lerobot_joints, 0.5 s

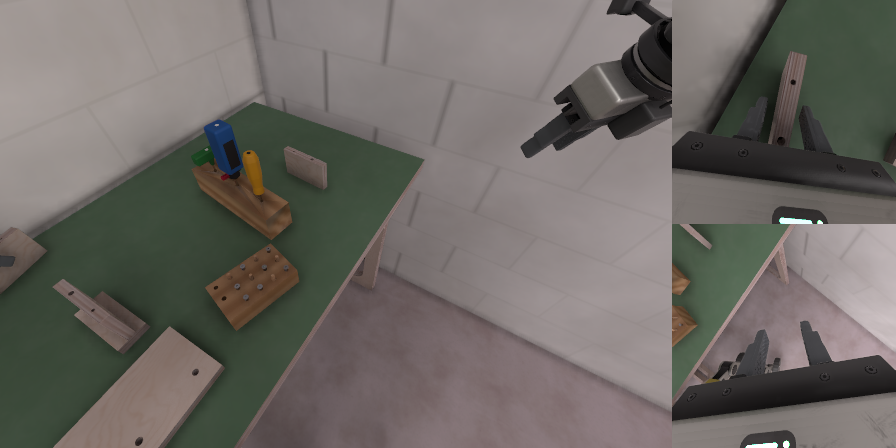R joints 130 69 -122 115 -85 68 25, 457 -288 306, 38 13 -92, 33 -94 0, 42. L joints 54 65 -84 20 -37 58 -79, 425 680 58, 49 -12 -86, -23 -97 0, 42. Torso joints 468. Base. Head 0 50. Camera 117 1 536, 64 1 -77, 1 -100 0
{"right_j1.pos": 130.5, "right_j2.pos": 68.6, "right_j3.pos": -122.5, "right_j4.pos": 114.7, "right_j5.pos": -84.8, "right_j6.pos": 68.0, "right_j7.pos": 24.6, "right_grip.pos": 39, "left_j1.pos": 54.3, "left_j2.pos": 65.3, "left_j3.pos": -83.8, "left_j4.pos": 19.6, "left_j5.pos": -36.7, "left_j6.pos": 58.2, "left_j7.pos": -79.2, "left_grip.pos": 39, "t1.pos": 467.6, "forward.pos": 0.0, "left.pos": 0.0, "turn_left.pos": 0.0, "pan.pos": 0.4, "tilt.pos": 50.0}

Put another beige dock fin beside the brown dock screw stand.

{"right_j1.pos": 130.5, "right_j2.pos": 68.6, "right_j3.pos": -122.5, "right_j4.pos": 114.7, "right_j5.pos": -84.8, "right_j6.pos": 68.0, "right_j7.pos": 24.6, "right_grip.pos": 39, "left_j1.pos": 54.3, "left_j2.pos": 65.8, "left_j3.pos": -83.9, "left_j4.pos": 20.9, "left_j5.pos": -37.0, "left_j6.pos": 57.4, "left_j7.pos": -78.7, "left_grip.pos": 0, "t1.pos": 467.6, "forward.pos": 0.0, "left.pos": 0.0, "turn_left.pos": 0.0, "pan.pos": 0.6, "tilt.pos": 50.0}
